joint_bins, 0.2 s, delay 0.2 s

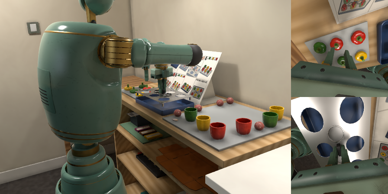R joints 93 13 -89 97 118 -109 33, 456 -1 884, -1 0 -100, 100 -8 -1, 12. L joints 90 47 -82 86 118 -110 36, 560 293 890, -1 1 -100, -62 -78 0, 31. Torso joints 262. Base. Camera -380 -1092 1244, 53 80 -27, 82 -57 -6

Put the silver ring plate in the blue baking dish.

127 125 126 123 127 128 129 0 128 128 128 128 128 128 128 72 128 128 128 128
